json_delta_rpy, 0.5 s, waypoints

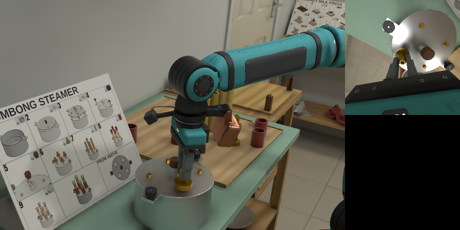R 409 584 972, 0 -1 -100, 73 -68 0, 20. Camera -23 1442 1514, 45 -81 -39, -86 -51 7

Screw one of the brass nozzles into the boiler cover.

{"arm": {"position": {"x": 0.0, "y": -0.2, "z": -4.0}, "rotation": {"roll": 0.2, "pitch": 0.2, "yaw": -39.5}, "grip": 0.00}}
